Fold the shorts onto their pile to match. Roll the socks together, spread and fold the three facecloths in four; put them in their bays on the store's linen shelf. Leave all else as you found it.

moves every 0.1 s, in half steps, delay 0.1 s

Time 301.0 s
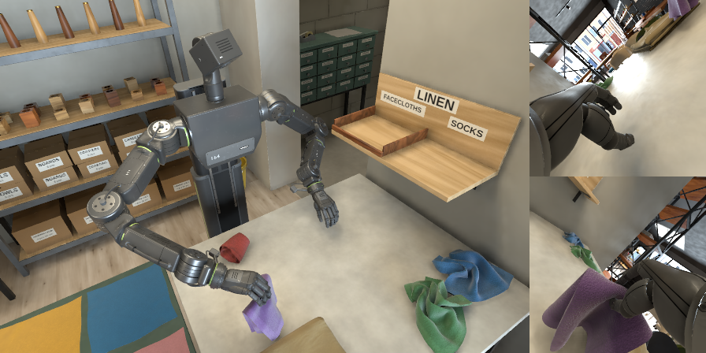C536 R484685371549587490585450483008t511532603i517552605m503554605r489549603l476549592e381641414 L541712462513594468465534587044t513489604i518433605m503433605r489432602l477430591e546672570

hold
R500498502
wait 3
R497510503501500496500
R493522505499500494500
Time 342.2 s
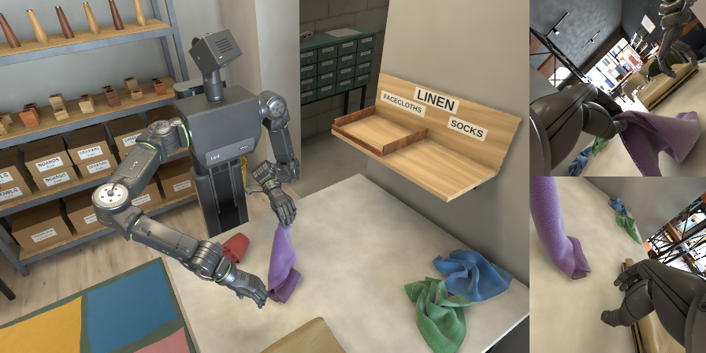C536 R476699380500600501599500489044t513511604i518568605m503567606r490568602l476570591e389632410 L500683434520582447472557577003t513466603i517451605m504450605r489456602l477455591e511699535

L428504503505518503500
L430508503505516503500e481502486
L440512503506514501500
L454510502504512501500
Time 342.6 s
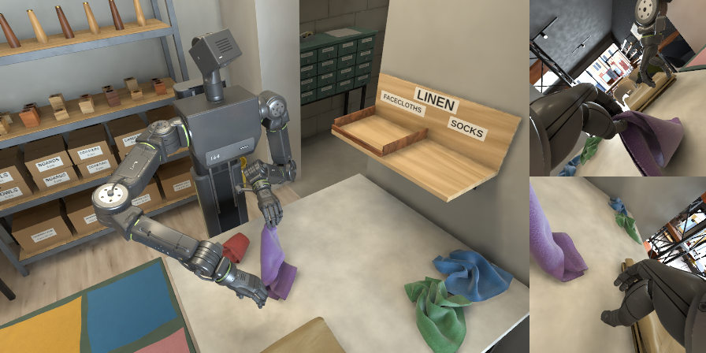C536 R476699379500600501599500489044t513511604i518568605m503567606r490568602l476570591e389632410 L488684434515584448478554581003t513466603i517451605m504450605r489456602l477455591e508700533

L473508502
hold
hold
hold
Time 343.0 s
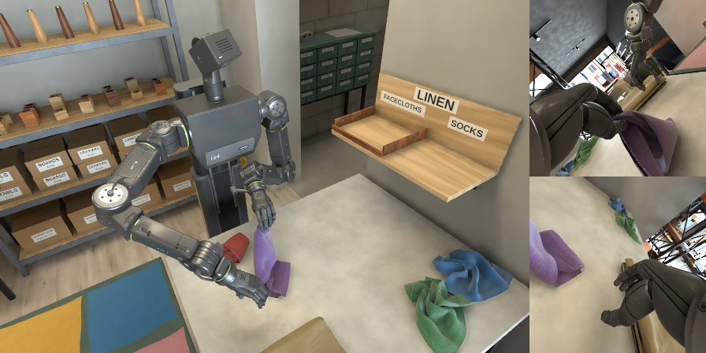C536 R476699379500600501599500489044t513511604i518568605m503567606r490568602l476570591e389632410 L485685434513585448481553582003t513466603i517451605m504450605r489456602l477455591e507700533

L500498502
hold
R489496504500504500500m500501500 L502496502
R471494504498510498500 L503490503498498500500
R448492505499518496500t500499500i500501500r500501500l500501500e446484515 L508482500
R425492506497526493500m500501500e423480524 L510476494494496499500
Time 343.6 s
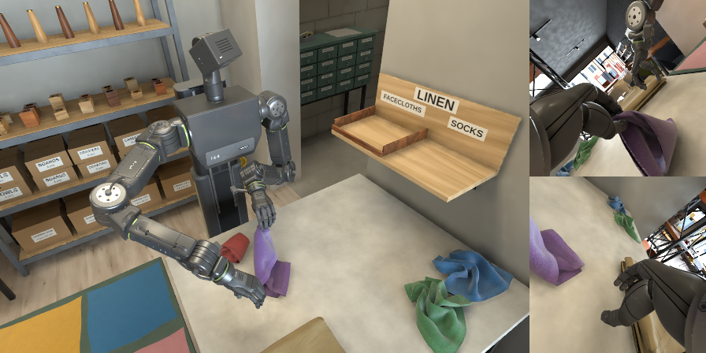C536 R473699380501600500599499486044t513511604i518568605m503568606r490568602l476570591e387631410 L485685434513585448480553582003t513466603i517451605m504450605r489456602l477455591e507700533

R414492508498532491500t500498500i500502500m500502500r500502500l500502500e415480531 L511470488494494499500
R410494511496534489500 L513468480492494498500
R413494512496534489500t500498500i500502500m500502500r500502500 L511468476492494498500
R419496515496534489500i500501500l501501500 L510468472492494498500
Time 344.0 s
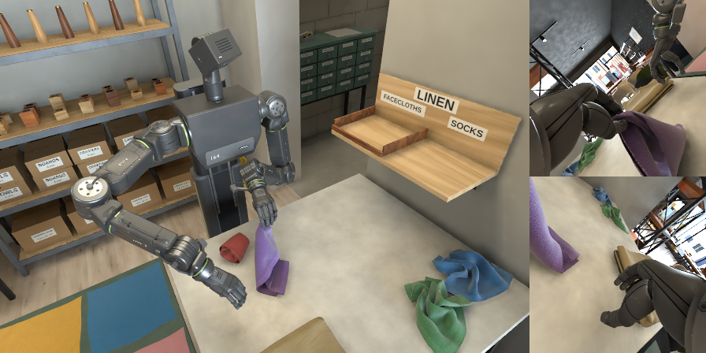C536 R458698380507600497594493467048t513509604i518570605m503570605r490571602l476572591e370628416 L487679431515583446478556580003t513466603i517451605m504450605r489456602l477455591e506699529

R425500516496534491500t500498500i500502500m500502500r500502500 L510468463490494498500
R428502519494534490500 L510466455490492498500
R429506523494532490500t500497500i500502500m500502500r500502500l500500501 L510464443488492497500
R431510526492530488500t500498500 L511462431486492497500
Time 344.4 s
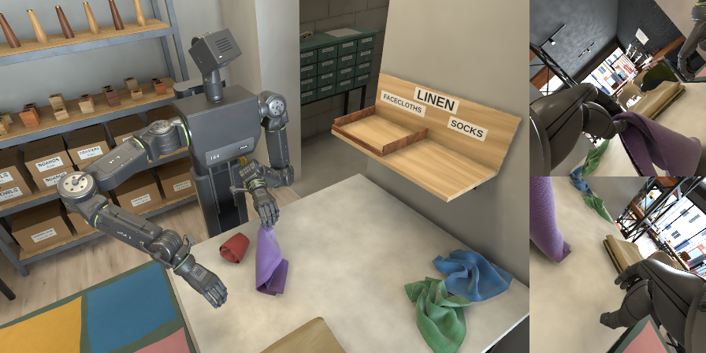C536 R446698383511599493586487450052t512507604i518572605m503572605r490572602l477574592e358629425 L488674424518580442476561576003t513466603i517451605m504450605r489456602l477455591e504698521

R437512527492530488500t500497500i500502500m500502500r500502500l500502500 L511464421485492495500e494484423
R443514526492528488500l500502499 L511466412485492495500e513476415
R456514525492528490500t500498500i500502500m500502500r500502500l500503499 L509474410487492495500e534468409
R467514519492524490500 L509482412488492497500e544460413
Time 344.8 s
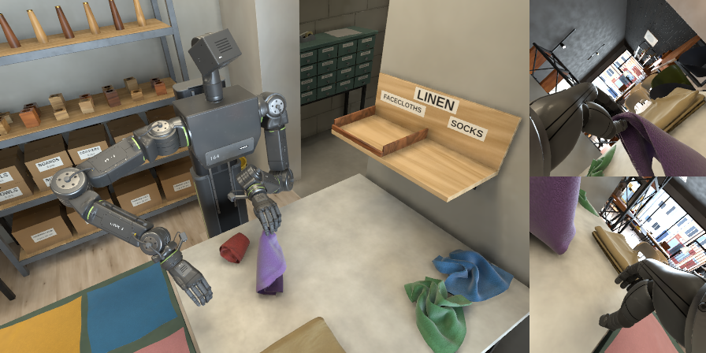C536 R436700386516598487575479438057t512504604i518574605m503574605r490574602l477574592e349631433 L490669410523575438474567570003t513466603i517451605m504450605r489456602l477455591e505695508

R478512516493522492500t500498500i500502500m500502500r500502500l500503499 L507490413488492497500e540458419
R485510513493518492500 L502494416490492498500e538454422
R489510512495514495500i500502500m500502500l500502499 L494498417493494496500e534448419
R492510510495514495500i500501500m500501500r500501500 L490498416493494496500e531440417
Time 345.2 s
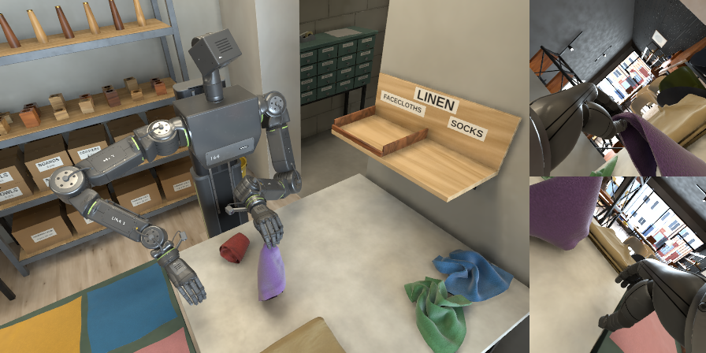C536 R433702388518597481567474431060t512503604i518576605m503576605r490576602l477577591e347631436 L490668396527571435472571565003t513466603i517451605m504449606r489456602l477455591e511688496

R494510509495512497500t500498500i500501500m500501500r500502500 L486498415492494498500e522434417
R494512507495512497500i500501500m500501500 L482498414492494498500e514428417
R497510505495512497500l499503499 L482498422494494499500e506428424
R499506506497510497500 L483498437e502436437
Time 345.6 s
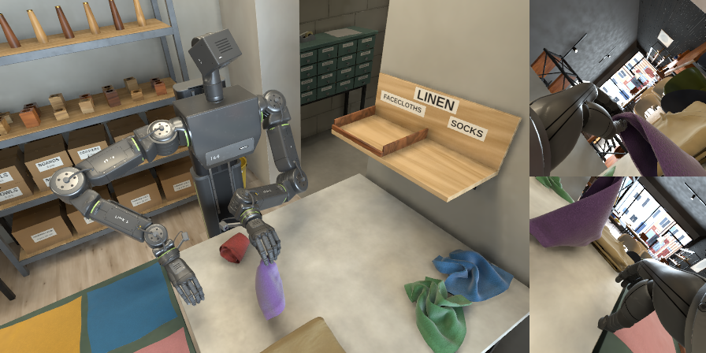C536 R432704389519596477562471427063t512501604i518577606m503577605r490578602l477576591e347632436 L488668382531568433471573562003t513466603i517451605m504449606r489456602l477455591e514678482

R499504504 L489498457e502452455
R501500504 L495500478498500500500e501472476
L499498494498500500500
hold
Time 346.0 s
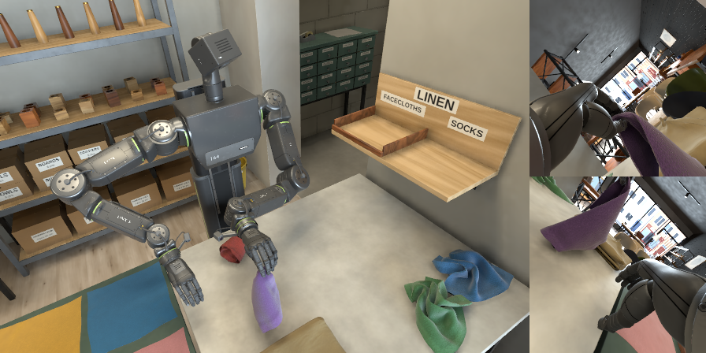C536 R432705389519595476559470425063t512501604i518577606m503577605r490578602l477578591e347633436 L486668376532567433471574561003t513466603i517451605m504449606r489456602l477455591e514672477

hold
hold
hold
hold
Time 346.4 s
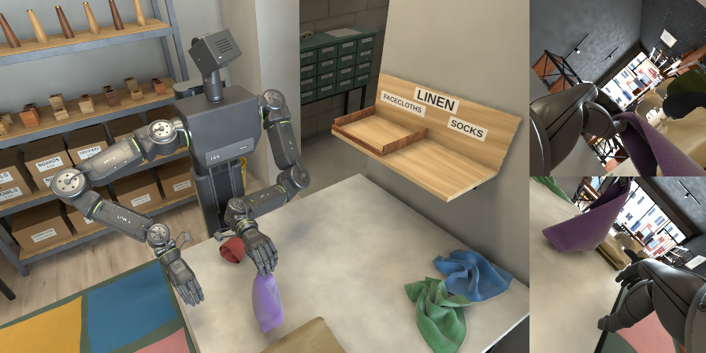C536 R432705389519595476559470425063t512501604i518577606m503577605r490578602l477578591e347633436 L486668376532567433471574560003t513466603i517451605m504449606r489456602l477455591e514672477

hold
hold
hold
R500490502e500492498 L500490502e498490498
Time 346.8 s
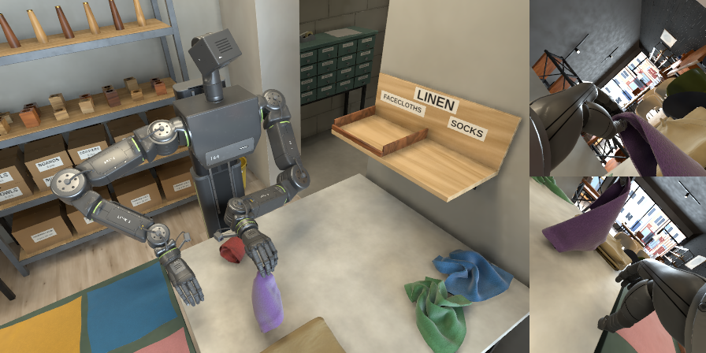C536 R432705389519595476559470425063t512501604i518577606m503577605r490578602l477578591e347633436 L486668376532567433471574560003t513466603i517451605m504449606r489456602l477455591e514672477

R500478502e500480498 L500478502e498478498
R500460502e500464500 L500460502e498462498
R501446504e500452502 L501444504e498450498
R501434504e498442502 L501432504e499442496
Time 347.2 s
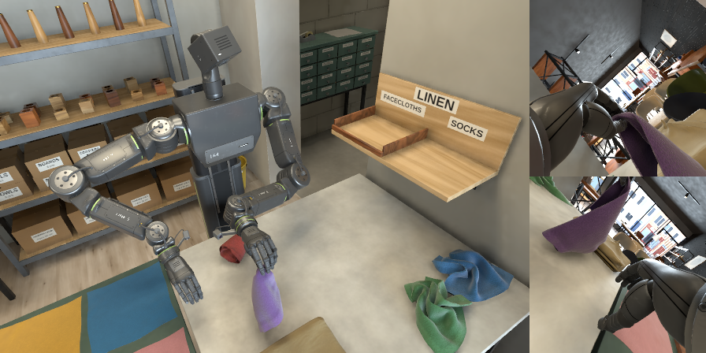C536 R432701389519595476559470425063t512501604i518577606m503577605r490578602l477578591e347630436 L486664376532567433471574561003t513466603i517451605m504449606r489456602l477455591e514669477

R501434504e500442502 L501434504e498440498
R502434502e500440500 L502436502e498440498
R500440502e500442500 L502440502e498440498
R500442500e500442498 L502442502e498442498
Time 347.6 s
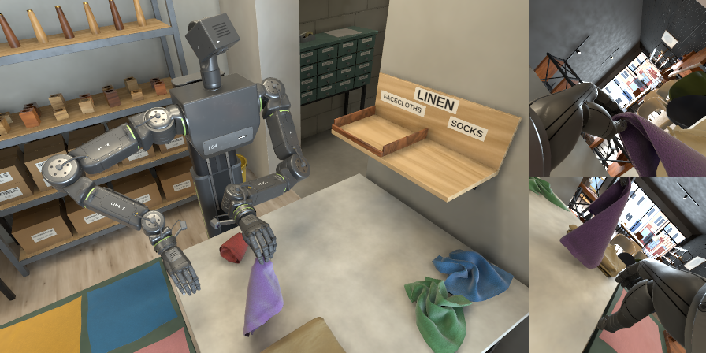C536 R432690389519595476559470426063t512501604i518577606m503577605r490578602l477578591e347619436 L486653376532567433471574561003t513466603i517451605m504449606r489456602l477455591e514658477

R500444502e500446498 L502444502e498444500
R502444502e500446498 L501442504e498444500
R502444502e502446498 L501444504e498444500
R502442502e500444498 L501442504e498442498
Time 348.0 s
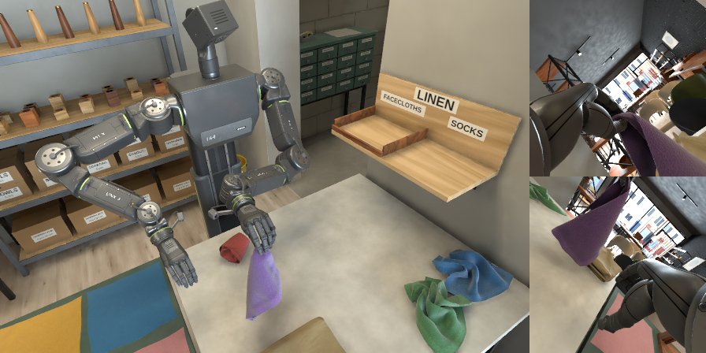C536 R432681389519595476559470425063t512501604i518577606m503577605r490578602l477578591e347610436 L486644376532567433471574561003t513466603i517451605m504449606r489456602l477455591e514649477

R502444502e502446498 L502444502e498444500
R501452504e503448497 L502452502e498444500
R501468504e505460495 L500466502e498458502
hold
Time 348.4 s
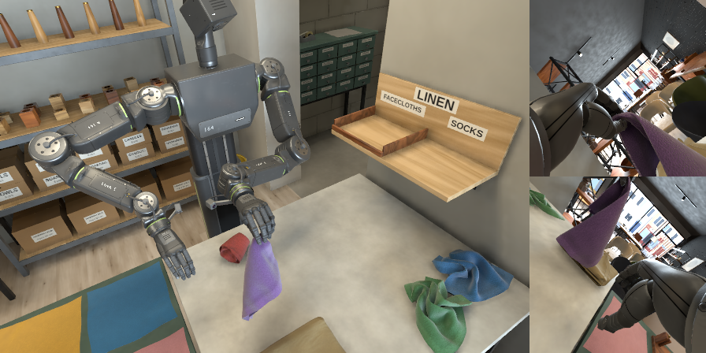C536 R432673389519595476559470425063t512501604i518577606m503577605r490578602l477578591e347601436 L486636376532567433471574560003t513466603i517451605m504449606r489456602l477455591e514640477

hold
hold
R500496502
L501496504
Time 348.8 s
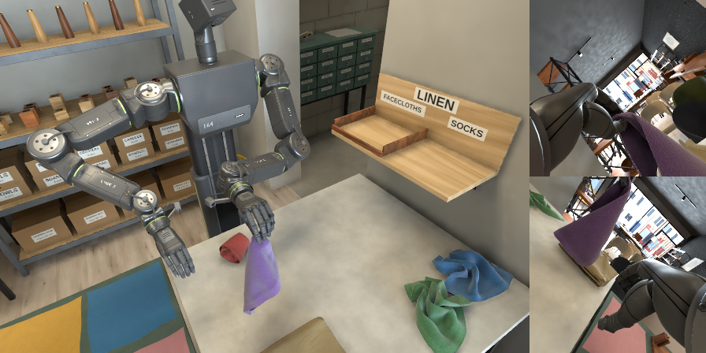C536 R432673389519595476559470425063t512501604i518577606m503577605r490578602l477578591e347600435 L486635375532567433471574561003t513466603i517451605m504449606r489456602l477455591e514639477

hold
hold
hold
R502498502
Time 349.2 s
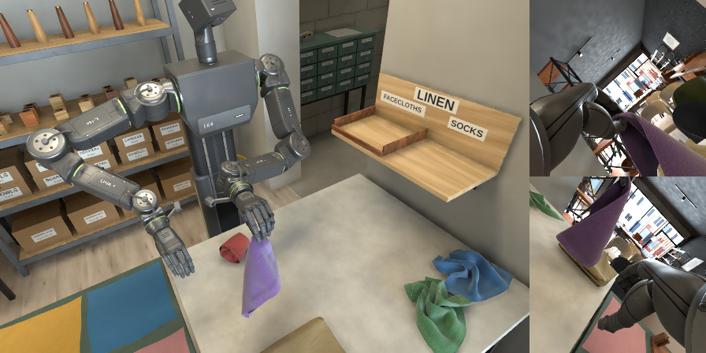C536 R432673389519595476559470425063t512501604i518577606m503577605r490578602l477578591e347600436 L486635376532567433471574560003t513466603i517451605m504449606r489456602l477455591e514639477

hold
hold
hold
hold
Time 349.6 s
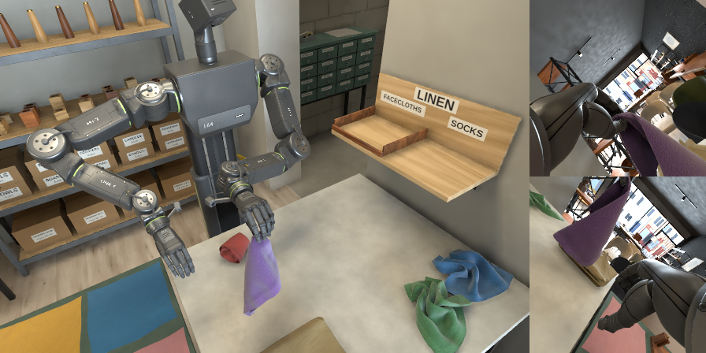C536 R432673389519595476559470425063t512501604i518577606m503577605r490578602l477578591e347600436 L486635376532567433471574561003t513466603i517451605m504449606r489456602l477455591e514639477

hold
hold
hold
hold
